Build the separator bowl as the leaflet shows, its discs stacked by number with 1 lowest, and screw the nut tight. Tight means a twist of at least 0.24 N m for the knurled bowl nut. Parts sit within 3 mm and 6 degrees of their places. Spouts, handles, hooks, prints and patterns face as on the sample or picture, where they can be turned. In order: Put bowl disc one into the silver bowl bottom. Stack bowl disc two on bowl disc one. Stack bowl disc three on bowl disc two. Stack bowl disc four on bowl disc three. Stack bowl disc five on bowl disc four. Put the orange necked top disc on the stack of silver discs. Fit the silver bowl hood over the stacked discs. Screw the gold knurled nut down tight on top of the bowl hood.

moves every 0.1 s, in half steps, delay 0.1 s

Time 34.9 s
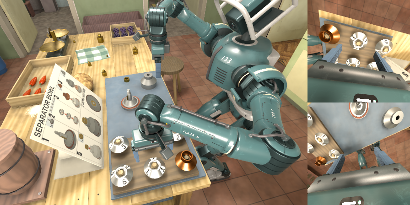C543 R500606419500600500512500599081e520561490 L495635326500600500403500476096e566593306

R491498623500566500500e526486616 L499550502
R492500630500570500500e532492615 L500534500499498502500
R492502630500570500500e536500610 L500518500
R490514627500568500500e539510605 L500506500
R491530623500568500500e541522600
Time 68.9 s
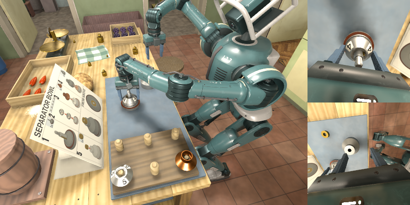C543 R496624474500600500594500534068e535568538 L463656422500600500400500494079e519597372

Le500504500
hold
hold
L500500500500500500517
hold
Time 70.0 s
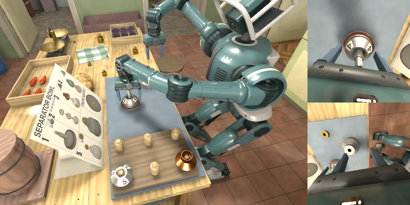C543 R496624474500600500594500534068e535568538 L463656422500600500400500494096e518598372

L501452498
L501428490
L501416465502504501500e511454474
L502418435500510500500e515454452
L504438404500514500500e519466428
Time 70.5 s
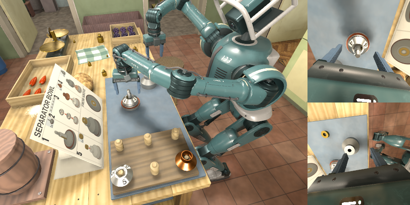C543 R496624474500600500594500534068e535568538 L463638415499600500400499497096e521588367

L505464386501516498500e524482413
L505484375501516498500
L505494373501518498500
L505500373500518500500
L505502375498518499500
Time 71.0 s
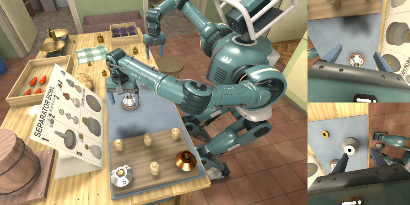C543 R496624474500600500594500534068e535568538 L464633382499600501401499513096e528587343

L505502375499518497500e534502440
L505500375501518498500
L505498375500516500500
L505500375500518500500
L504502377500518500500
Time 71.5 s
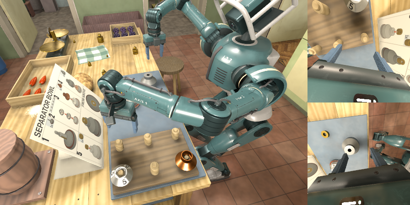C543 R496624474500600500594500534068e535568538 L465633349500600501404500529096e537589329

L504502377500518500500e521504473
L504512390500516500500e517504480
L503522406500516500500
L502538435498512499500
L502542463498508499500
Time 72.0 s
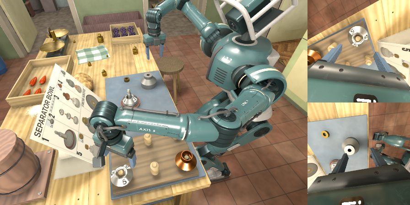C543 R496624474500600500594500534068e535568538 L466638322500600501410499543096e541592323

L501534485
L499518496
hold
L499502502
hold
hold
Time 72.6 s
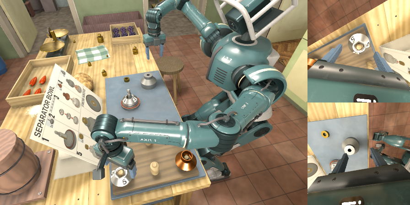C543 R496624474500600500594500534068e535568538 L466643320500600500410500544096e541595322

hold
L498506499
L499516497
L499532497
L497542497
L498540499
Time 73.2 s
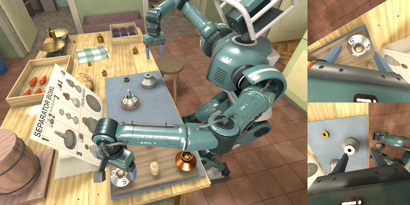C543 R496624474500600500594500534068e535568538 L466649319500600500410500544096e541598322

L498532499500500500492
L500520500
L500510500
hold
hold
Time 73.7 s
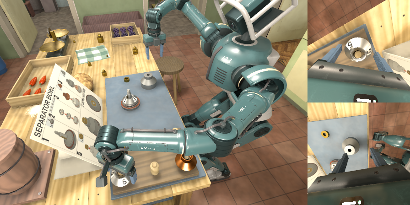C543 R496624474500600500594500534068e535568538 L466653319500600500410500544095e541600322

L500500500500500500480
hold
hold
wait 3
L500490500
L500478500
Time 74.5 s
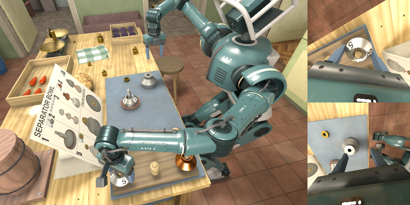C543 R496624474500600500594500534068e535568538 L466653319500600500410500544079e541600322

L500452506500496500500
L501432515500490500500e499464508
L499430542500484500500
L498444571500480500500
L496468597500480500500
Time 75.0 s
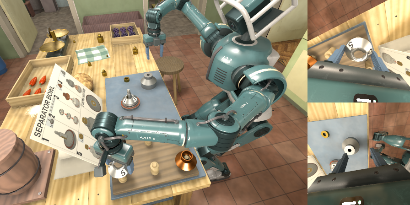C543 R496624474500600500594500534068e535569538 L466639326500600500407500536079e540592324

L495486612500480500500
L496498616500480500500e479488527
L497500619500478500500
L497500621500478500500
L495500620499478502500
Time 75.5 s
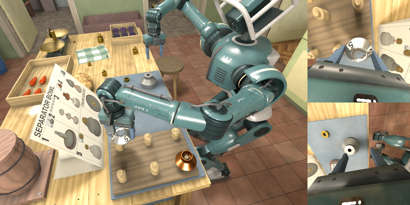C543 R496624474500600500594500534068e535568538 L465636356500600500401500517079e534590332

L495500618499478502500e468490553
L495500620500478500500e469490562
L495500620500480500500e466492571
L495500620500480500500e471492575
L495498618501478503500
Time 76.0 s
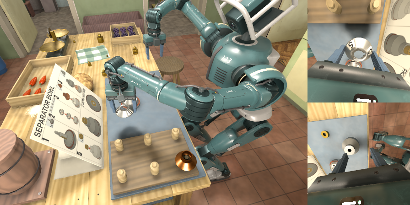C543 R496624474500600500594500534068e535568538 L463637388500600500400500497079e525588350

L495498618501478503500
L497500613500480500500
L496500602500480500500
L498500577502484501500
L499502548501488503500
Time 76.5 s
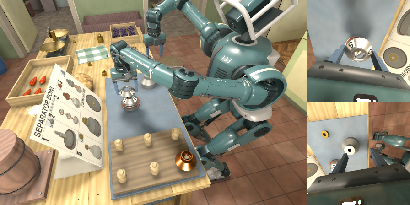C543 R496624474500600500594500534068e535568538 L463636418500600500402500478079e520588372

L499504523
L499506508500498500500
hold
hold
hold
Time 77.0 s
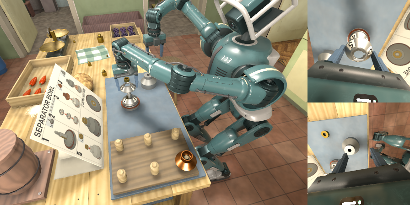C543 R496624474500600500594500534068e535568538 L463637423500600500403500474079e520589374

L500512500
L502524501
L503542499e496512492
L501552498
L500550500
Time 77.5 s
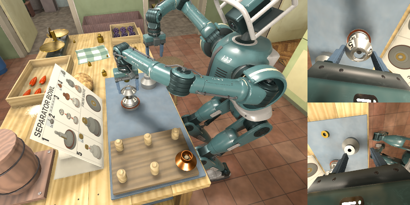C543 R496624474500600500594500534068e535568538 L463645423500600500403500474079e519592373

L500544500
L500536500
L500530500
L500522500
L500514500
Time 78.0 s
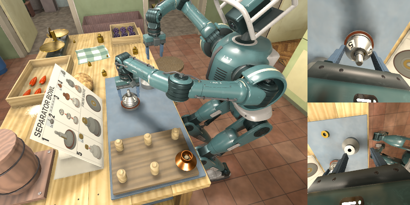C543 R496624474500600500594500534068e535568538 L463655423500600500403500474079e519597372

L500506500
hold
hold
L500500500500500500517
hold
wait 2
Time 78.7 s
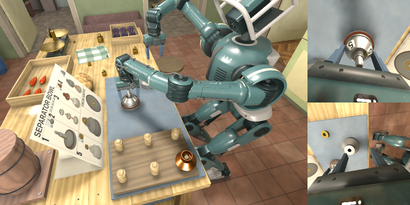C543 R496624474500600500594500534068e535568538 L463655423500600500403500474079e519597372

hold
hold
hold
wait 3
L500492500
L500478500
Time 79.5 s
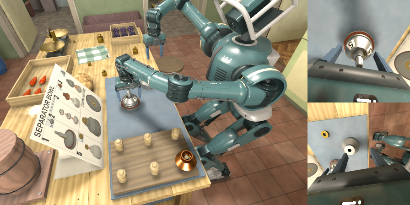C543 R496624474500600500594500534068e535568538 L463655423500600500403500474096e519597372

L503452499500502500500
L506428494500506500461
L516416470500522500500e512452468
L529422444500538500500e518452437
L543442419501556498500e523466409
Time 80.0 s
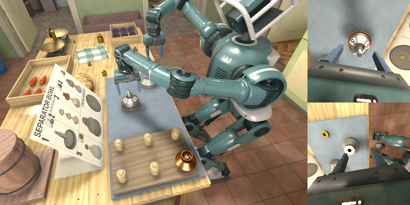C543 R496624474500600500594500534068e535569538 L465639418499600500401499485081e521587365

L554466404499570497500e534482389
L557486395499576497500
L558498393501578498500
L558502393499578497500
L560504393499578497500
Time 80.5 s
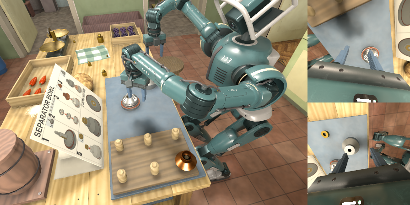C543 R496624474500600500594500534068e535568538 L480633392499600501413499549057e533587335

L560504393499578497500e570514409
L559504391499578496500
L558502393499578496500
L558502393501578498500
L560502393501578498500
